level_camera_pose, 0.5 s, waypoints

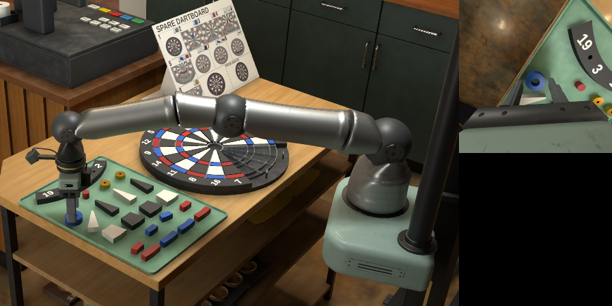R -306 993 1394, 0 100 0, -10 0 100, 52. Base. Camera 1029, 3 50 86, 100 -7 0
R423748599500600500490500600052 B500500500

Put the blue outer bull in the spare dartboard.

R423750599500600500490500600053
